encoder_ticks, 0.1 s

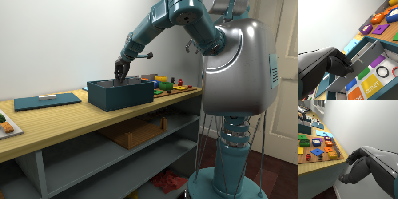R joints -3 147 -21 94 31 57 99, 499 -372 1042, -5 32 -95, 81 57 15, 48, tips 15 15 124, 21 78 126, 4 78 125. L joints 54 115 -58 130 76 -22 24, 430 429 910, 18 0 -98, -97 18 -18, 0, tips 15 -43 123, 23 -55 125, 7 -54 126. Torso joints 199. Base. Camera -266 1022 1068, 63 -73 -27, -75 -66 2
2013,3719,1804,3117,2398,2698,3179,48,15,15,124,21,78,126,4,78,125,2665,3360,1393,3530,2908,1794,2324,0,15,-43,123,23,-55,125,7,-54,126,199,0,0,2048

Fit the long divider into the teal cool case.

2013,3719,1805,3116,2398,2698,3179,48,16,15,124,21,78,126,4,79,125,2668,3348,1372,3528,2869,1801,2349,0,24,-90,88,18,-29,110,3,-27,108,199,0,0,2048
